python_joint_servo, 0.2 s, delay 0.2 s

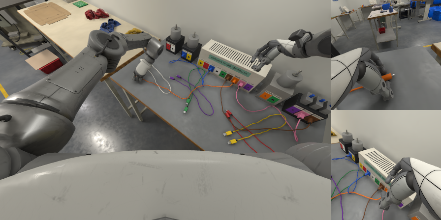R joints 106 107 -115 116 -95 36 -124, 530 -393 1048, 9 33 -94, 96 -26 0, 13, tips 16 30 122, 18 71 123, 7 47 80, -11 44 71. L joints 83 15 -111 29 -81 103 7, 677 190 823, 19 36 -91, 88 -47 0, 13, tips 16 -30 121, 18 -71 123, 6 -47 80, -11 -43 71. Torso joints 712. Base. Head 0 62. Camera 118 -3 1391, 47 0 -88, 0 -100 0
right.servo_j([1.857, 1.867, -2.011, 2.028, -1.650, 0.620, -2.171])
right.gripper.move(0.013)
right.move_thumb(0.016, 0.030, 0.122)
right.move_index(0.018, 0.071, 0.123)
right.move_middle(0.007, 0.047, 0.080)
right.move_ring(-0.011, 0.044, 0.071)
left.servo_j([1.442, 0.262, -1.931, 0.508, -1.413, 1.804, 0.128])
left.gripper.move(0.013)
left.move_thumb(0.016, -0.030, 0.121)
left.move_index(0.018, -0.071, 0.123)
left.move_middle(0.006, -0.047, 0.080)
left.move_ring(-0.011, -0.043, 0.071)
torso.move(0.712)
base.move(0.000, 0.000, 0.000)
head.move(-0.001, 1.081)

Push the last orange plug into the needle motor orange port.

right.servo_j([1.858, 1.865, -2.011, 2.026, -1.648, 0.621, -2.171])
right.move_index(0.017, 0.071, 0.123)
left.servo_j([1.435, 0.256, -1.932, 0.495, -1.414, 1.799, 0.122])
left.gripper.move(0.005)
left.move_thumb(0.018, -0.037, 0.122)
left.move_index(0.018, -0.065, 0.123)
